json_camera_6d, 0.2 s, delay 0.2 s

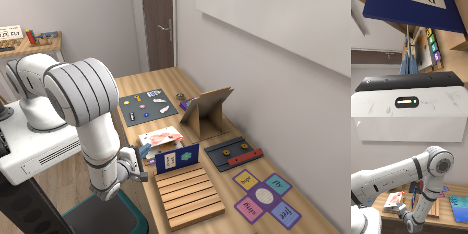R -106 116 809, 47 -40 79, 13 91 39, 1. Base. Camera 669, -2 -78 -62
{"arm": {"position": [-0.106, 0.116, 0.809], "rotation": [0.872, 0.080, -0.483, 0.130, 0.913, 0.387], "gripper": 0.001}, "base": [0.000, 0.000, 0.000]}

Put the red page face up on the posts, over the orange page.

{"arm": {"position": [-0.106, 0.127, 0.818], "rotation": [0.871, 0.081, -0.485, 0.130, 0.913, 0.386], "gripper": 0.000}, "base": [0.000, 0.000, 0.000]}
